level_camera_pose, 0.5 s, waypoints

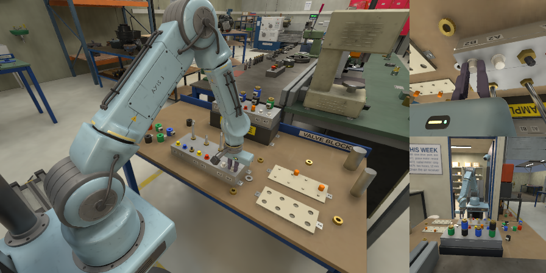R 105 502 546, 1 100 1, -81 1 59, 14. Base. Camera 572, 0 55 84, 100 0 0
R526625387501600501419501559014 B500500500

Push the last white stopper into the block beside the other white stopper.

R526627387500600500419500559000
